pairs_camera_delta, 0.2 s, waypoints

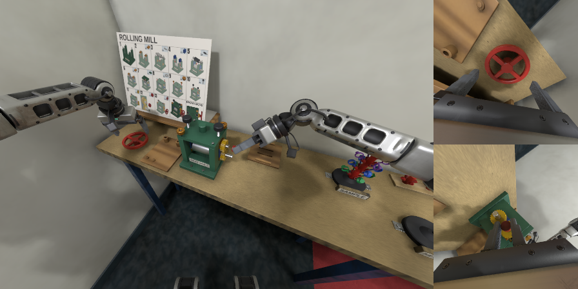R 69 14 472, -79 47 39, -34 20 -92, 21. L -354 -54 603, -3 51 86, -99 8 -8, 110. Base. Camera 1290, 0 -72 -70

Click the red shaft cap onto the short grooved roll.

R: position x=-7 y=-2 z=+1 grip=-11 | base forward=+0 left=+0 turn_left=+0.0
